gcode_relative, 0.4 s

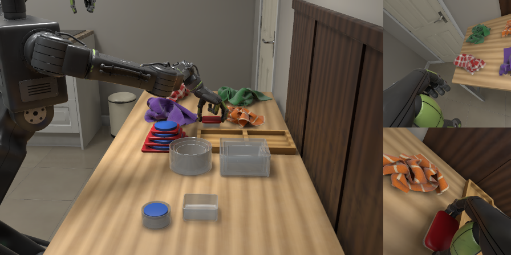R 655 -158 51, 1 -2 -100, 75 -66 1, 72, tips 15 3 124, 24 90 125, 6 90 125, -10 42 56, -22 42 51. L 398 372 445, 0 0 -100, -100 0 0, 55, tips 15 -12 124, 21 -82 126, 4 -82 125, -12 -83 122, -27 -84 109. Base. Camera -322 -1259 591, 58 73 -37, 78 -62 0

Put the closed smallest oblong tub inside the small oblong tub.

T1 G91 G1 X-34.3 Y-37.2 Z65.2 A-0.1 B-0.1 C0.0 S57.3
T2 G91 G1 X0.2 Y0.3 Z-0.1
